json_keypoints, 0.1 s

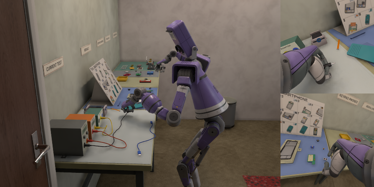R 431 -389 1101, 5 29 -95, 98 -18 0, 12, tips 17 28 107, 17 66 108, 6 43 74, -10 40 66. L 447 298 950, 6 -29 -95, -97 -22 0, 2, tips 18 -34 106, 19 -57 108, 7 -45 63, -10 -42 56. Base. Camera -331 1984 1667, 36 -89 -29, -93 -37 -2
{"right": {"points": [424.2, -423.9, 1216.0, 415.2, -386.0, 1101.4, 446.2, -391.5, 1101.5], "thumb": [17.2, 28.2, 106.5], "index": [17.4, 65.9, 107.5], "middle": [6.5, 43.4, 73.9], "ring": [-9.8, 40.4, 66.3]}, "left": {"points": [439.1, 333.4, 1064.3, 436.3, 296.1, 949.8, 457.4, 300.9, 949.8], "thumb": [17.7, -34.2, 106.0], "index": [18.6, -57.0, 108.1], "middle": [6.6, -44.6, 63.0], "ring": [-9.9, -42.4, 56.2]}, "base": [0.0, 0.0, 0.000]}

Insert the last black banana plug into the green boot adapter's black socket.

{"right": {"points": [424.2, -423.8, 1215.9, 415.2, -386.0, 1101.3, 446.1, -391.5, 1101.4], "thumb": [16.9, 27.8, 105.9], "index": [16.9, 65.7, 107.4], "middle": [6.6, 43.2, 73.6], "ring": [-9.8, 40.5, 66.3]}, "left": {"points": [429.0, 361.5, 1073.8, 431.4, 322.5, 959.9, 450.0, 330.0, 959.5], "thumb": [17.7, -36.4, 104.7], "index": [19.5, -52.1, 105.6], "middle": [6.6, -44.5, 64.7], "ring": [-9.9, -42.4, 57.2]}, "base": [0.1, 0.0, 0.000]}
